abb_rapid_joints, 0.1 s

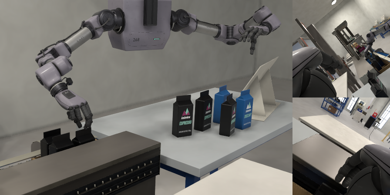R joints 11 59 85 88 -57 -28, 524 -536 912, 14 21 -97, 93 32 20, 26, tips 15 26 124, 22 67 125, 5 67 125, -11 40 66, -27 37 59. L joints 23 73 106 138 -72 -53, 451 332 1154, 15 -55 -82, -21 80 -57, 96, tips 15 12 123, 26 -106 124, 5 -106 125, -16 -106 122, -40 -102 103. Torso joints 427. Base. Camera 1784 -1059 1354, -82 51 -24, 52 85 3
T_ROB_R: MoveAbsJ [10.5,59.4,84.8,87.8,-57.3,-28.3], vmax, fine, tool0;
T_ROB_R: g_MoveTo 25.7;
T_ROB_R: Set_thumb [15.1,26.5,123.9];
T_ROB_R: Set_index [22.3,67.3,125.3];
T_ROB_R: Set_middle [5.0,67.1,124.7];
T_ROB_R: Set_ring [-11.3,39.9,65.9];
T_ROB_R: Set_little [-27.0,37.2,59.3];
T_ROB_L: MoveAbsJ [23.2,72.8,105.6,137.9,-72.4,-53.1], vmax, fine, tool0;
T_ROB_L: g_MoveTo 96.0;
T_ROB_L: Set_thumb [15.4,12.4,123.0];
T_ROB_L: Set_index [25.9,-105.5,124.4];
T_ROB_L: Set_middle [5.0,-106.5,125.0];
T_ROB_L: Set_ring [-16.1,-106.3,121.9];
T_ROB_L: Set_little [-39.7,-102.0,103.2];
Set_torso [426.5];
Set_base [0.0,0.0,0.0];

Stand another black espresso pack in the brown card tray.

T_ROB_R: MoveAbsJ [11.2,64.9,89.3,90.4,-58.4,-22.6], vmax, fine, tool0;
T_ROB_R: g_MoveTo 31.9;
T_ROB_R: Set_thumb [15.2,23.4,123.9];
T_ROB_R: Set_index [22.9,70.7,125.3];
T_ROB_R: Set_middle [5.0,70.0,124.7];
T_ROB_R: Set_ring [-11.4,39.9,66.0];
T_ROB_R: Set_little [-27.4,37.2,58.7];
T_ROB_L: Set_thumb [15.5,12.4,123.1];
T_ROB_L: Set_index [26.2,-105.1,124.8];
T_ROB_L: Set_middle [5.0,-105.8,125.2];
T_ROB_L: Set_ring [-16.3,-106.8,121.8];
T_ROB_L: Set_little [-39.8,-102.0,103.3];
Set_base [0.0,-0.1,0.0];
